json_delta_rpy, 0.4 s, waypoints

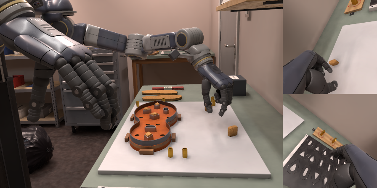R 418 -443 215, 0 0 -100, 100 0 0, 96, tips 15 -12 123, 21 106 124, 4 106 125, -13 107 122, -28 104 102. L 643 18 74, -2 0 -100, -79 62 1, 12, tips 15 -28 125, 15 -66 125, 6 -44 74, -10 -40 66, -21 -39 60. Base. Camera 593 -780 331, -20 95 -24, 98 20 -6

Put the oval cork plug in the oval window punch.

{"right": {"position": {"x": -0.1, "y": 0.1, "z": -0.2}, "rotation": {"roll": 0.1, "pitch": 0.0, "yaw": 0.0}}, "left": {"position": {"x": 43.7, "y": -41.0, "z": -11.1}, "rotation": {"roll": 0.0, "pitch": -0.9, "yaw": -15.3}, "thumb": {"thumb_x": 0.6, "thumb_y": 0.4, "thumb_z": -0.1}, "index": {"index_x": 0.4, "index_y": -0.1, "index_z": 0.0}, "middle": {"middle_x": -0.1, "middle_y": -0.2, "middle_z": 0.1}, "ring": {"ring_x": 0.0, "ring_y": 0.1, "ring_z": -0.2}, "little": {"little_x": 0.2, "little_y": 0.0, "little_z": -0.2}}, "base": {"forward": 0.1, "left": 0.0, "turn_left": 0.0}}
